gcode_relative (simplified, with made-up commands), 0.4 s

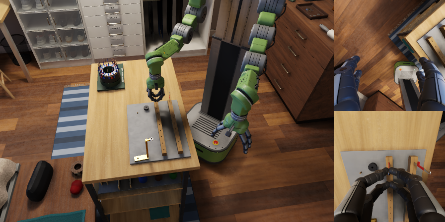R 541 -135 922, 0 0 -100, -69 72 0, 0, tips 18 -7 146, 18 6 146, -18 6 146, -18 -5 146. L 654 346 1038, 0 0 -100, 0 -100 0, 126, tips 18 74 147, 18 -74 147, -18 -74 147, -18 74 147. Base. Camera 1329 492 1908, -55 -39 -74, -58 82 0

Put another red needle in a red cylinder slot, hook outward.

T1 G91 G1 X0.6 Y-0.1 Z2.6 A0.0 B0.0 C0.0 S0.5
T1 M100 (thumb) 0.0 11.9 -8.8
T1 M100 (index) 0.0 -16.4 -14.9
T1 M100 (middle) 0.0 -16.2 -14.8
T1 M100 (ring) 0.0 15.6 -14.9
